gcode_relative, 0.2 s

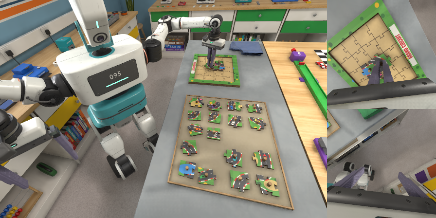R 341 -319 195, 0 0 -100, 0 -100 0, 128. L 93 642 42, -1 0 -100, -97 -25 1, 10. Base. Camera 726 -144 628, -60 36 -71, 58 81 -8

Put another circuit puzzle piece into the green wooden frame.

T2 G91 G1 X-0.8 Y0.5 Z-2.6 A0.0 B0.0 C0.0 S0.4
